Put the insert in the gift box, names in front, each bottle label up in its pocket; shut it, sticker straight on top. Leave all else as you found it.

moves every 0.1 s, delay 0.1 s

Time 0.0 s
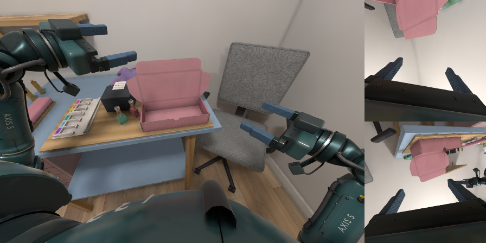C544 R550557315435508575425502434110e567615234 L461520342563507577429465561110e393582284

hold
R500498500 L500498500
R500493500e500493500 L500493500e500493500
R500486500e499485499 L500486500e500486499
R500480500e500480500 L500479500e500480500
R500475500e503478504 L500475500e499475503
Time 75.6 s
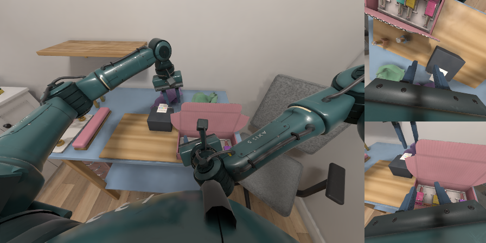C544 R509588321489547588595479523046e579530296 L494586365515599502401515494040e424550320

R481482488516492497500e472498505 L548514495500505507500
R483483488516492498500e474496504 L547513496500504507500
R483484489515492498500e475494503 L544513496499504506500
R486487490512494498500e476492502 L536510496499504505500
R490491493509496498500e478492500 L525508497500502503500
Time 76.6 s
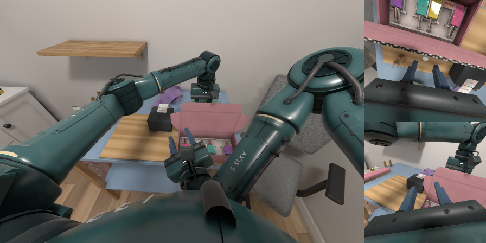C544 R498577313475515596589464529046e559526299 L523595362500600500400500503040e460548321

L500510499500500500492
L499520499500500500490
L499524499
L499522499
L499519500
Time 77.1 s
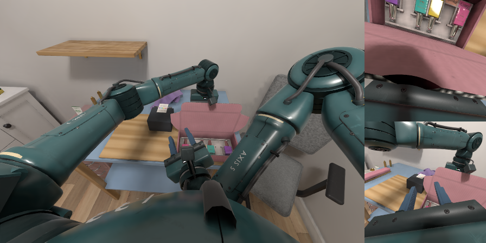C544 R498577313475515596589464529046e559526299 L523603361500600500400500503030e460551321

L499515500
L500508500
L500503500
hold
L500500500500500500480
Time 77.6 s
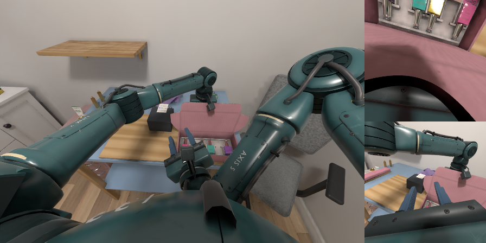C544 R498577313475515596589464529046e559526299 L523608362500600500400500503030e460555320

hold
hold
hold
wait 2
R501492503503500496500 L501487500500500499500
R503484506506501492500 L501472499499499498500
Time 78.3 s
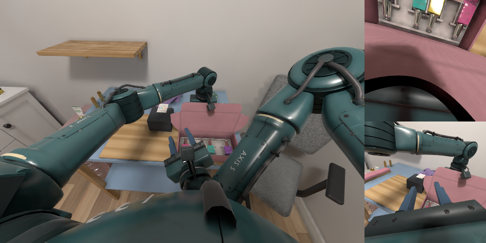C544 R498577313475515596589464529046e559526299 L523608362500600500400500503017e460555320

R505477508509502489500 L501459498497496495500
R506473509510503487500e496474493 L501452499495494492500
R506471510511503486500e496470491 L502448499494493490500
R506470510511502486500e497471489 L504447498494492489500
R506470511511502486500e499472488 L504447498493491488500
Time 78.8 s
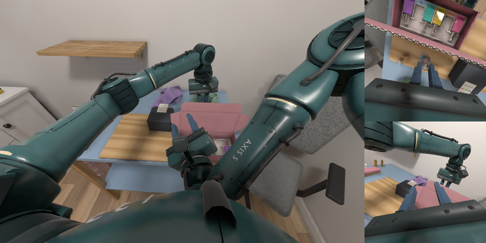C544 R500564318480504598579442518046e558513295 L524586361512599494401511495017e457547322

R505472512511503487500e499475489 L503446498493491488500
R503480514508502490500e499481490 L503447499493492488500
R501487514505501493500e501487493 L502447498493492488500
R500493509503501497500 L499452495493491488500
L494459490492490487500
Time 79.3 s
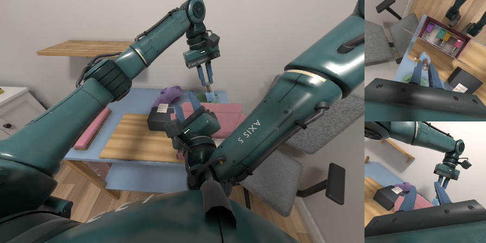C544 R502552325483492598566425505046e558501290 L525557360535593485408531477017e454536323

Re499501500 L483473482492490486500e463512502
L474488474492491486500e450526500
L468500469492491487500e444536494
L465507467492492488500e445538488
L465509466493493488500e445537481
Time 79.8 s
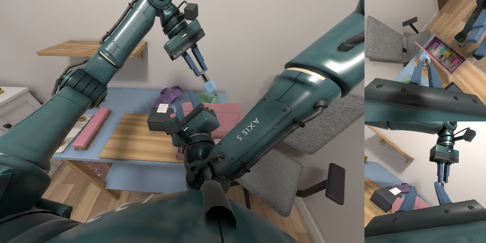C544 R502551325483491598565424504046e558501290 L515545349559579482424547456017e434545322

L467509467493493489500
L473508473494494491500
L480506481496496494500
L490504490498498497500
L497502497499500499500
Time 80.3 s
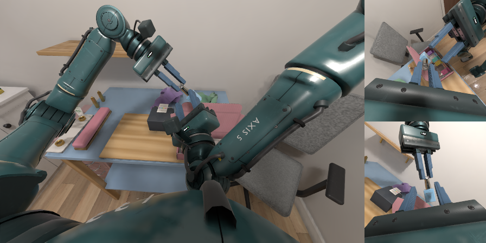C544 R502551325483491598565424504046e558501290 L499548334574565483439554441017e409560312

hold
hold
hold
R499500511499501500492
R497500522499502500486
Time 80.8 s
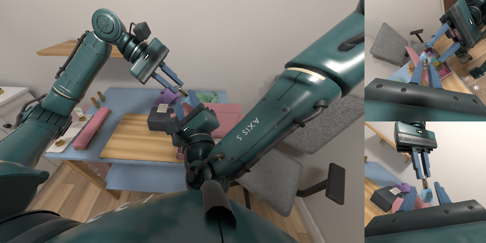C544 R502551325483491598565424504046e558501290 L498549333575564482440554441017e408561311

R497500523
R498500518
R499499509
hold
R499500500
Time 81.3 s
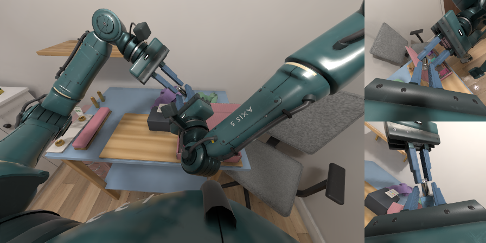C544 R501551335485492599566425503032e560502291 L498549333575564482440554441017e408561311

R500500500500500500477
hold
hold
hold
hold
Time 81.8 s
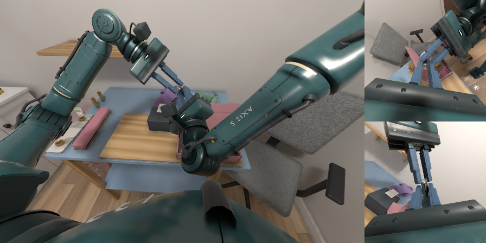C544 R501551335485492599566425503017e560502291 L498549333575564482440554441017e408561311

hold
L500500500500500500513
hold
hold
hold
L495498500500499500500
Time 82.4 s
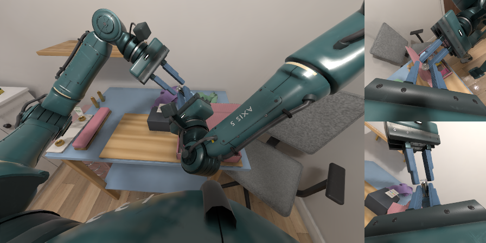C544 R501551335485492599566425503017e560502291 L498549333575564482440554441030e408561311

L486495500500497502500
R502503500498502501500e499500500 L478500495500494504506
R507509501494504503500e504503501 L475514487500491507500
R512516502490505506500e511507503 L475526482500488510500
R517520502487507508500 L476530479499487511500
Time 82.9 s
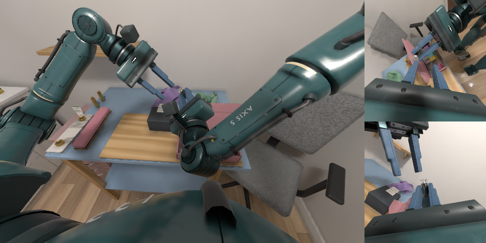C544 R503554335489498599568427506017e561502291 L489552330571570491443549434036e401559306

R519522502486508508500 L477532478499487511500
R519524502485508508500 L476532478500487511500
R519524502485508509500e520512502 L476531478500487511500
R519524501485508509500e519511501 L478530478500487510500
R518524501485508509500e520511500 L481526481500489509500
